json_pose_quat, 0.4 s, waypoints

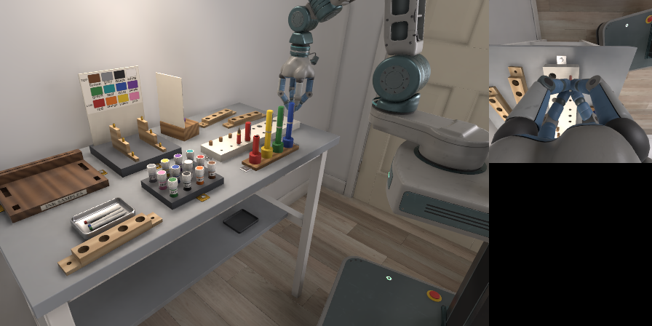R 515 -114 79, 0 0 -100, -52 85 0, 1, tips 0 -9 157, 9 0 157, 0 11 158, -11 0 158. Base. Camera 173 850 408, 41 -77 -48, -87 -49 4
{"arm": {"position": [0.515, -0.114, 0.079], "rotation": [0.003, -0.271, 0.963, 0.001], "gripper": 0.001, "thumb": [0.000, -0.009, 0.157], "index": [0.009, 0.000, 0.157], "middle": [0.000, 0.011, 0.158], "ring": [-0.011, 0.000, 0.158]}, "base": [0.000, 0.000, 0.000]}

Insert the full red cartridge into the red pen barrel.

{"arm": {"position": [0.515, -0.114, 0.106], "gripper": 0.000, "thumb": [0.000, 0.005, 0.149], "index": [-0.011, 0.000, 0.145], "middle": [0.000, -0.013, 0.144], "ring": [0.011, 0.000, 0.144]}}
